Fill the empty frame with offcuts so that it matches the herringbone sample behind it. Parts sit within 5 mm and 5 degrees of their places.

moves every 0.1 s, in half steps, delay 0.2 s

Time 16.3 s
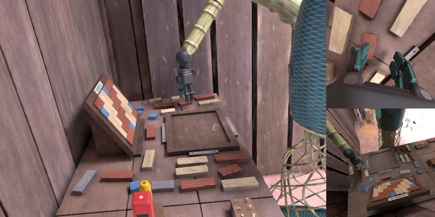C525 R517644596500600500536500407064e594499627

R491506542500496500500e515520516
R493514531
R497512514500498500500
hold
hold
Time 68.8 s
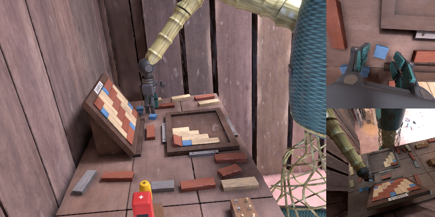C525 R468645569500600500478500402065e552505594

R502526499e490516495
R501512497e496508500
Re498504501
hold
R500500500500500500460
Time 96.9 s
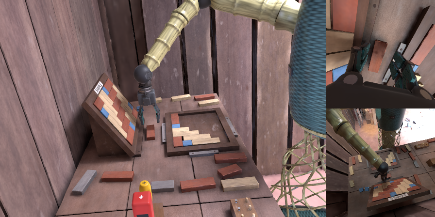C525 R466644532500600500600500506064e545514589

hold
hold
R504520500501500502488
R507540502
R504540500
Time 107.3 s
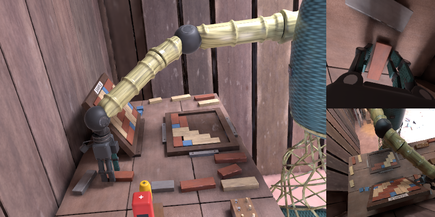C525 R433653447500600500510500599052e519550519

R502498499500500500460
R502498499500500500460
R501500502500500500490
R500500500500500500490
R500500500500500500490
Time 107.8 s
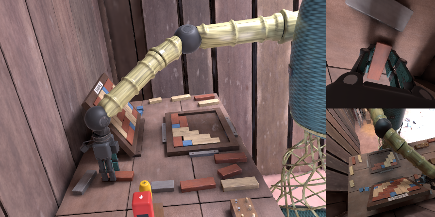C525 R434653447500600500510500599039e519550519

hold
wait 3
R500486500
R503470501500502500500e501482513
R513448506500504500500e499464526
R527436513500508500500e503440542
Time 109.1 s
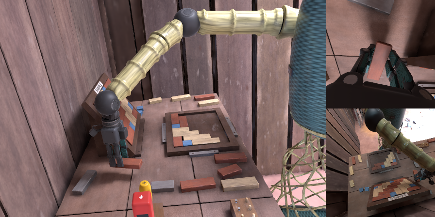C525 R445640452499600500525500597039e521534533

R584500570500534496500
R578500577500534496500e527456573
R573498583499536498500e531456574
R571498582499536498500e533456569
R569500582501534497500e535460566
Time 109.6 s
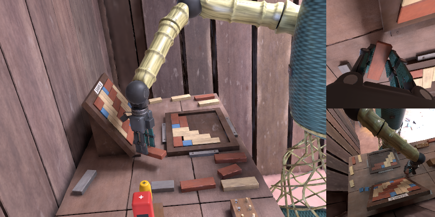C525 R469640470499600500554500584039e527518554

R567500583501534497500e536462563
R567500583501534497500e540462564
R566498586502534499500e542466563
R568498585502534499500
R567498583499536498500
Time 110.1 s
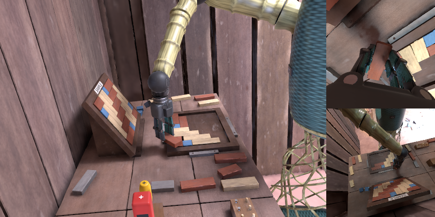C525 R488640493499600500579501562039e538507572

R567500583499536498500e549472560
R567500583501534497500e551476559
R565500584501534497500e553476559
R565500582502534499500e555476558
R563500578502532499500e554482554
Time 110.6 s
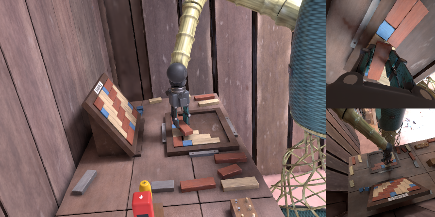C525 R507640516499600499595501532039e551498589

R550506562502530499500e542490541
R534512543501524497500e525498527
R517512521501514497500
R505506507
R503502501
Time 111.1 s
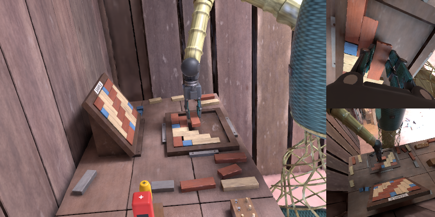C525 R521642534500600500600500504039e564494602

hold
hold
R497500497
hold
hold
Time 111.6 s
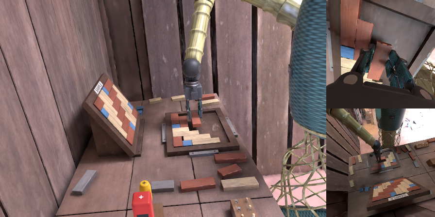C525 R522643536500600500600500502039e564494602

R502498499
hold
R500504500
R500514500498500501500
R500524500
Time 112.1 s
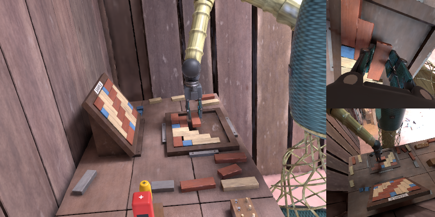C525 R522643535500600500600500502039e564494602

R501528497
R500526496
R500520496
R500512496e493512498
R499504498e498504501
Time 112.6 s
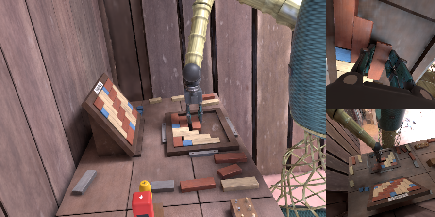C525 R522649535500600499600500502039e561498601

R500502500500500500510e498502501
R500500500500500500507e497504499
Re501500502
hold
R502496499501500508500
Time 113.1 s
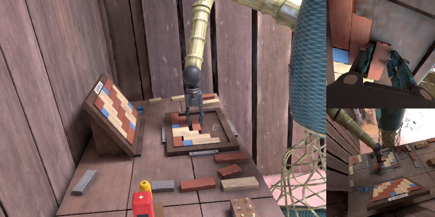C525 R522651535500600499600500502048e559499600

R504492499501500525500e514488509
R497490497499500526500e517494517
R482494498499500513500e506498504
R474500499500500504500e495498493
R475500497e493500492
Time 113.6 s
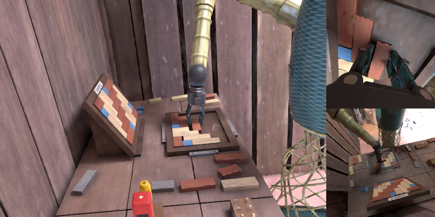C525 R522649534487599500599513502046e562498602

R486498497
R496500501
R496500501
hold
hold
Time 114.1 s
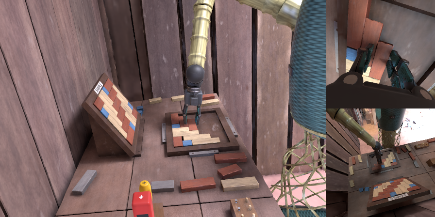C525 R517649534485599499599515502046e560498600

R502492499
R503484497500500500506
R503472490500502500500
R503464475500506500508
R503472447497516499500
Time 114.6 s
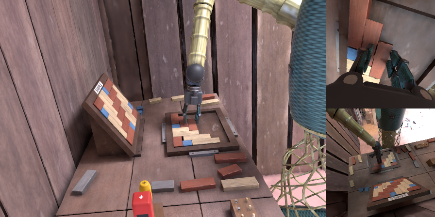C525 R517648534485599499599515502051e561496600

R502488424497526497505e466504462
R500498414496532495500e456514453
R502500411496536495500e453514447
R503498411497536497500e453516446
R503498411497536497500
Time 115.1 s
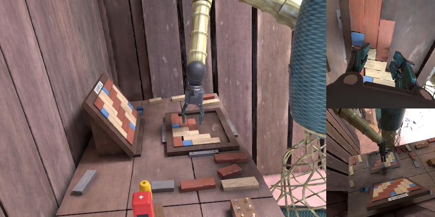C525 R518642519487599499598513484064e556494592

R501500409496536495500
R501502409496536495500e459518439
R501500409497534497500e461518440
R503500411497534497500e464516437
R502500411497536497500e467512431
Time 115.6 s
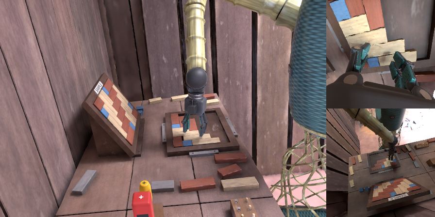C525 R518642494491600500586508450064e543498575

R502500411497536497500e469516433
R501500409497536497500e471516432
R502500411497536497500e473516431
R502498411499536496500e476516428
R503500411499536496500e478516427
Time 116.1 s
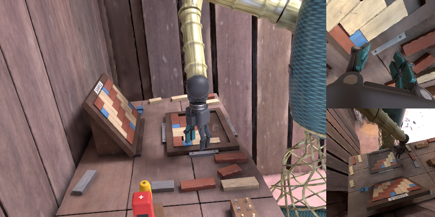C525 R519642469494600500564504424064e533502556

R502500411499536498500e481516426
R502500411499536498500e484516427
R502500411499534496500e487516428
R502502413497534497500e489516429
R502508428499530498500e492516441
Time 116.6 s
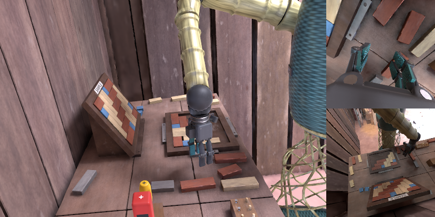C525 R519642444497600501534502406064e527507535

R501512448499524498500e494516453
R501510474499514498500e497510475
R500506494e498506494
R501504502498500501500e499502503
Re501500502
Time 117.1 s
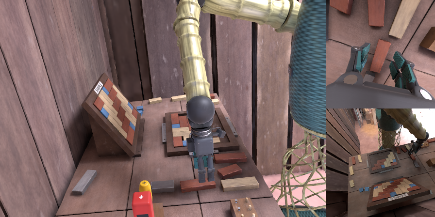C525 R519644427500600501510501400064e525511520

hold
hold
hold
hold
R501520497500502500488
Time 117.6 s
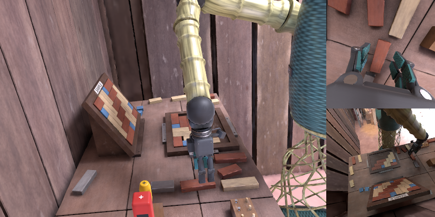C525 R519645427500600500510500400064e525511520

R499540498e492526486
R499540498e492526490
R497526499e495518493
R502512499e498510494
Re499502498
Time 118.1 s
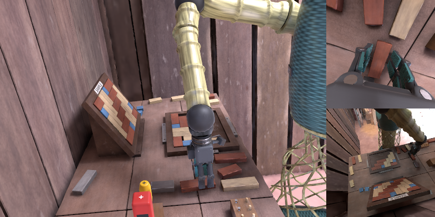C525 R519652427500600500509500400052e524515518

hold
R500500500500500500460
R500500500500500500460
R500498500500500500460
R500498500501500502461
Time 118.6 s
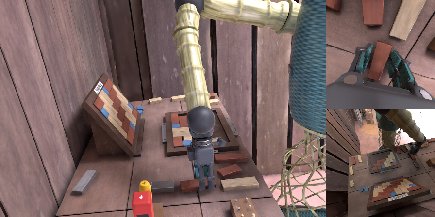C525 R519653427500600500509500400047e524516518

hold
R500500500500500500500
hold
hold
hold
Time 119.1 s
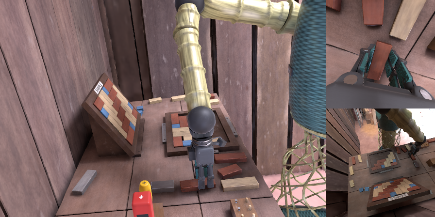C525 R519653427500600500509500400039e524516517

hold
hold
R500488500
R500472500
R501452508500496500500e508472525
R504440520500492500500e511466539
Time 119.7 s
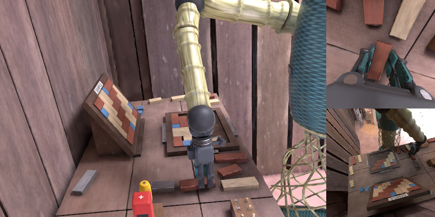C525 R519651427500600500509500400039e524515518

R505452545500482500500e511468556
R508476570500470500500e510478569
R510492580499466498500e510486575
R511498582501464497500e512490573
R511500582502464499500e513492572
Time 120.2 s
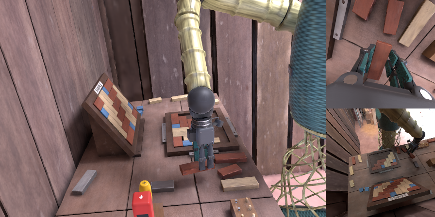C525 R521640439499600500526500403039e527507530

R513500581500464500500e516492573
R513500581500464500500e519492574
R511498582502466499500e520492574
R511498582502466499500
R511500582500464500500
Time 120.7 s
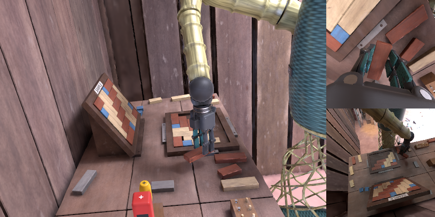C525 R524640462499600500557500418039e531504551

R511500582500464500500e529496574
R511500582500466500500e532496576
R511500582502466499500e534492570
R513498581502464499500e538492569
R510498580500464500500e542492567
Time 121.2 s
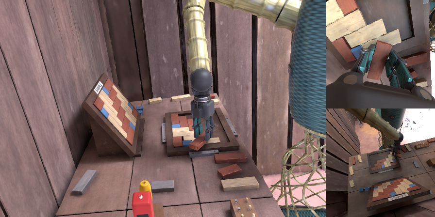C525 R527640485499600499581500442039e539502571

R510500580500466500500e543492567
R511500582502466499500e545494566
R511498582502464499500
R510500580500464500500
R511502577500466500500e551498559
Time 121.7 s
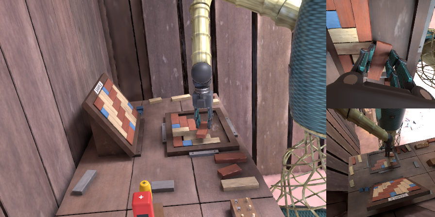C525 R530640507500600500596500473039e551501591

R509506565500470500500e543504550
R506512549502476499500e526506533
R501510525502486499500e510504515
R501506508
hold
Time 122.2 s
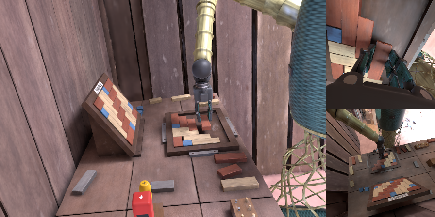C525 R532642525500600500600500501039e563500605

hold
R499500498
hold
hold
hold
hold
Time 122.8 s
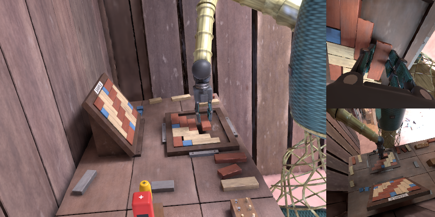C525 R532643526500600500600500501039e564501606

hold
R501500497
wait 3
R502508499
R501518497499498503500
R500526496
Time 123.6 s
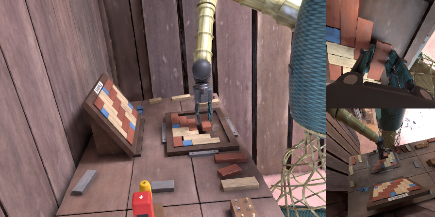C525 R532643525500600500600500501039e563501605

R502528495
R500524496
R500516496
R501508497
R501504497500500500510
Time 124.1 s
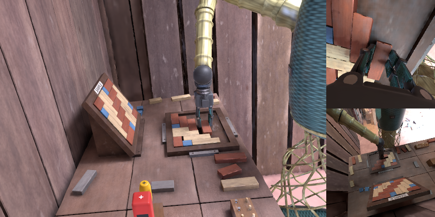C525 R533649524499600500600501502039e560505604

R501502497500500500507
hold
hold
R500498500499500503500
R503494501500500515500e513504516
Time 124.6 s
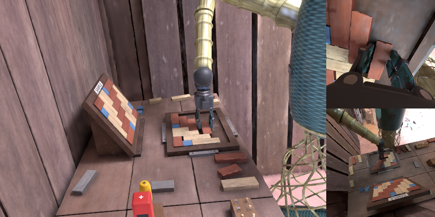C525 R533651524499600500600501502046e558506603

R502490499500500528500
R488492498500500522500
R476498499
R473500498
R480500499
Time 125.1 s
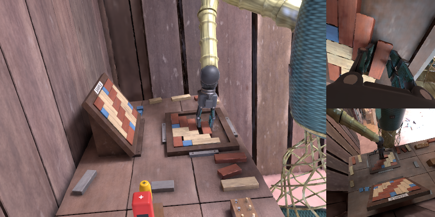C525 R532649524485599500599515502046e561507606

R492498501
hold
R499500498
hold
hold
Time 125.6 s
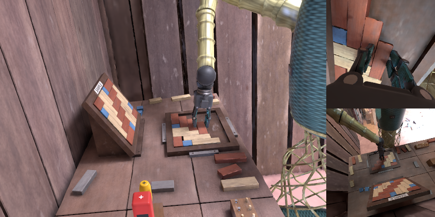C525 R528649524485599500599515502046e560506605

hold
R502492499
R504484500500500500506
R506472509500502500500e524482516
R508466520498506501509
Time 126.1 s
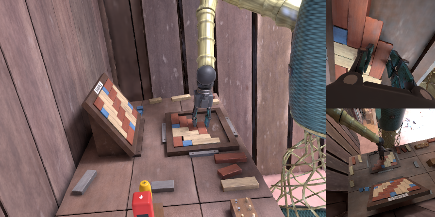C525 R528648524485599500599515502046e560506605

R512474547497514499500
R514486570497524497506
R517496577496532495500e571504560
R518500579496536495500e574512561
R518500579496536495500e577512558
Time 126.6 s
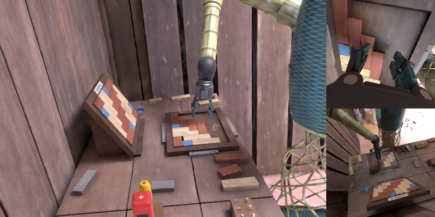C525 R531642536486599499598514488065e572501614

R518500579498534494500e574510552
R518500579499534496500e574510546
R516500580499536496500e578512545
R516500580498536494500e576514541
R518500579498536494500e575514537
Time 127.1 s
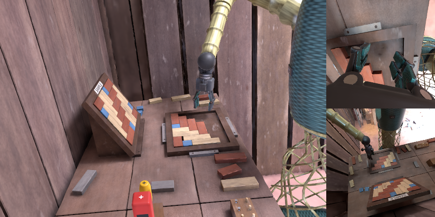C525 R536642559489599499589509455065e594505630

R516500578499534496500e573516533
R516500578499534496500e574518529
R517500577500536496500e573520527
R518500579500536496500e572522525
R516498578500534496500e569522522
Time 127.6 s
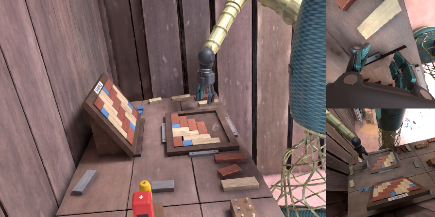C525 R541642581493600499569504428065e616509640

R516498578500534496500e565524517
R516500580500536496500e564526516
R516500580500536496500e561526513
R516500580502536495500e558526511
R516502578502534495500e549528509
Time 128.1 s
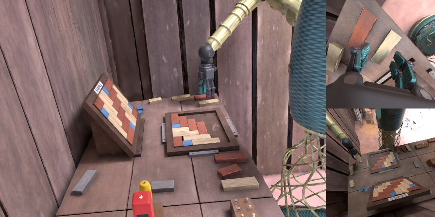C525 R546642603496600499540501409065e637517646

R512506564500530496500e537522507
R510510548503524497500e519514503
R504508526504514499500
R501504508
hold
